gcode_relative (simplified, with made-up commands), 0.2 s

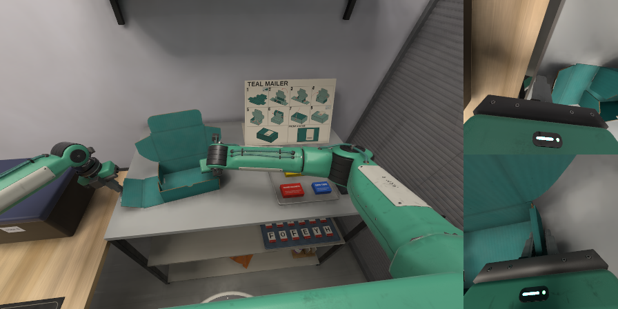R 641 21 21, 51 12 -85, 19 -98 -3, 19. L 573 386 26, 4 -24 -97, 20 -95 25, 0. Base. Head -6 46. Camera 130 -6 625, 69 -7 -72, -10 -100 0

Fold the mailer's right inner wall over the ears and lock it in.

T1 G91 G1 X0.0 Y-0.6 Z-2.1 A0.3 B0.2 C0.4 S19.3
